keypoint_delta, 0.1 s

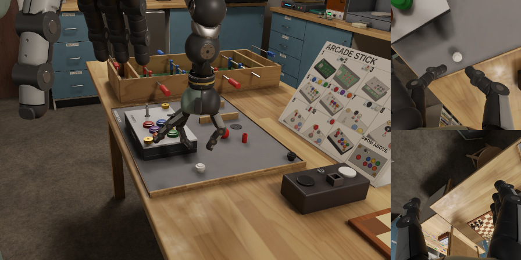R -93 90 309, 0 100 0, 23 0 97, 126, tips 0 -75 145, 23 74 147, 0 74 147, -23 74 147. L 19 413 781, 0 100 0, 99 0 -14, 32, tips 0 26 145, 23 -102 129, 0 -24 146, -23 -102 129. Base. Camera 507, 1 44 90, 100 -2 0

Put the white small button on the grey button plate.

R500500500 L501508500507499499498500501t500500500i500500500m500500500r500500500 B500500500
